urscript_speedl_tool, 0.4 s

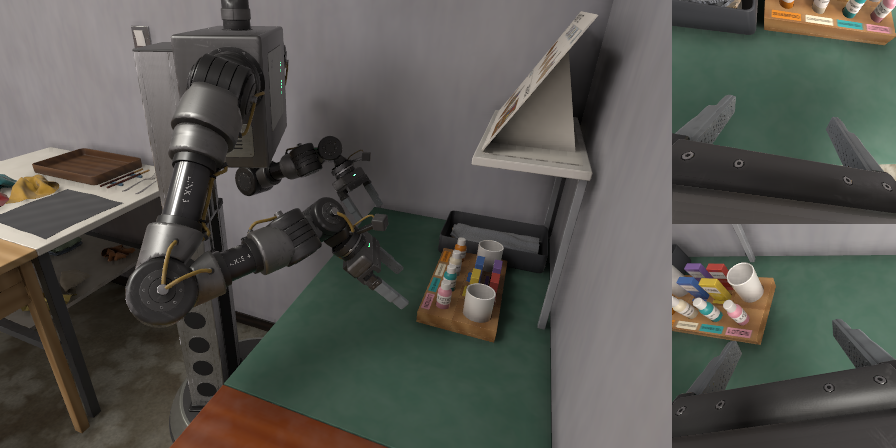R 133 509 736, 75 66 -4, -5 0 -100, 110. L 102 544 1168, 55 75 -36, -54 0 -84, 110. Base. Camera 668, 1 45 89, 100 -1 0

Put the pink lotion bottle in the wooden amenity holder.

speedl(in_tool([0.000, 0.000, 0.000, 0.00, 0.00, 0.00]), a=5) # right
rq_move(0) # right
speedl(in_tool([0.000, 0.000, 0.000, 0.00, 0.00, 0.00]), a=5) # left
rq_move(0) # left
set_base([0.000, 0.000, 0.000])
